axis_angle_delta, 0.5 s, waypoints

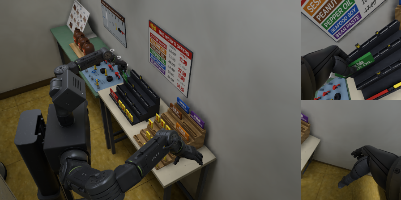R 528 -226 406, 0 0 -100, 100 0 0, 81, tips 13 -10 103, 18 89 104, 3 90 105, -11 90 102, -24 88 86. L 351 658 242, 5 -7 -100, -93 -36 -2, 0, tips 13 -28 104, 14 -46 106, 5 -37 58, -8 -35 52, -18 -34 47. Base. Camera 251 -849 1344, 14 73 -67, 98 -19 0

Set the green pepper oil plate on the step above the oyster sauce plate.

right position: 0.0 0.0 0.0; rotation: 0.83 0.51 -0.21 0.1
left position: -1.8 2.4 -10.2; rotation: 0.86 0.21 0.47 0.4; gripper: 0.0; thumb: 0.1 -0.4 -0.1; index: 0.1 0.4 -0.1; middle: 0.0 0.0 0.1; ring: 0.0 0.0 0.0; little: 0.0 0.0 0.0
base: 0.0 0.0 0.0
